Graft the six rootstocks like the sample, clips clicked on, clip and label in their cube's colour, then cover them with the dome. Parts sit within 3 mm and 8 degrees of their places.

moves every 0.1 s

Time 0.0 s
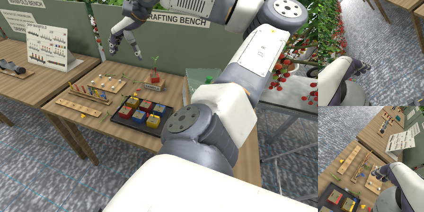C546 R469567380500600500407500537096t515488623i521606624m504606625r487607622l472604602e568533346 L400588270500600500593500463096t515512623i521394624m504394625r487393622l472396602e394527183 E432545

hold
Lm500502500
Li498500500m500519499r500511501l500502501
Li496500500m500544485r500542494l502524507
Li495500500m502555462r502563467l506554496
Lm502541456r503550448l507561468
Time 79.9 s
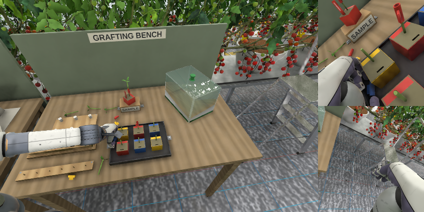C545 R646567278500600500526500597096t515488623i521606624m504606625r487607622l472604602e624533176 L444667352508600499496499400023t518479606i517427607m506456574r490460566l479461560e375582288 E515545

L498502499501500500500
L498502499t498500500
hold
Lt497500500
Lt499495500i500504501
hold
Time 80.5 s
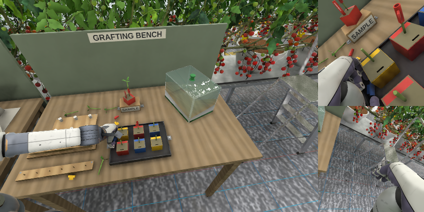C546 R646567278500600500526500597096t515488623i521606624m504606625r487607622l472604602e624533176 L444667352508600499496500400021t518478607i517429608m506456574r490460566l479461560e375582288 E515545

Li500505500
Li501505500
Li501505500
Lt498502499i500505500
Li500505500
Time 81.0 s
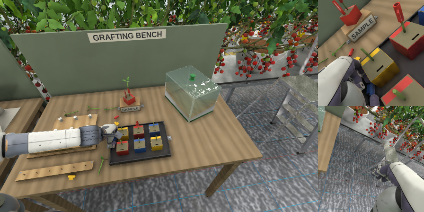C546 R646567278500600500526500597096t515488623i521606624m504606625r487607622l472604602e624533176 L444668352508600500496500400016t518477606i517436608m506456574r490460566l479461560e375582288 E515545

Lt498498499i500501499
Lt499495499i501502498m500500497r500500497l500500497
Ll501500497
Lt499496499i501504499m500500497r500500497
L499500501m500500497r500500497l501499498
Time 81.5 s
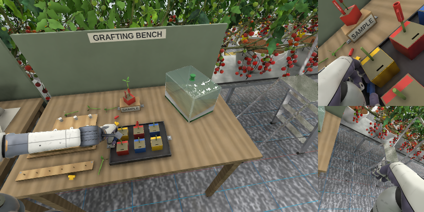C545 R647567278500600500526500597096t515488623i521606624m504606625r487607622l472604602e624533176 L444668352508600500496500400013t519473606i518436608m506456571r490460563l479461557e375582288 E515545

L499499501m500500497r500500497l500500498
L499497501m500500497r500500497l500500498
L499495501m500500497r500499497l500500498
L499492500
L500489500t499500500m500499498l500499499
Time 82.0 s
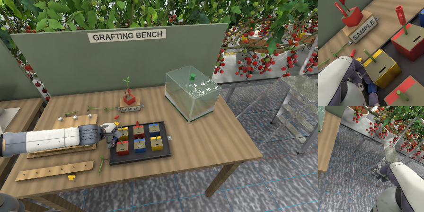C546 R647567278500600500526500597096t515488623i521606624m504606625r487607622l472604602e624533175 L444665352508600500496500400011t518472606i518437608m506456566r490459559l479460554e375581287 E515545

L500486500t499499500m500499500r499499500
L500485500i500503499m500500501r499499501
L500485500l500500501
L500489500m500501502r500500501
hold
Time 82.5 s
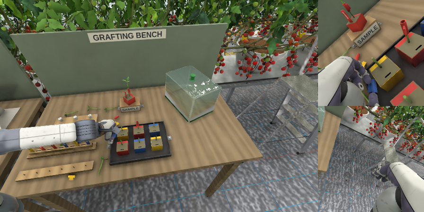C546 R647567278500600500526500597096t515488623i521606624m504606625r487607622l472604602e624533176 L444659352508600500496500400011t517472607i518437608m506456568r490459560l478459554e374578286 E515545

hold
hold
L496493506499504500500
L491487513499509499500
L481487527499516498500
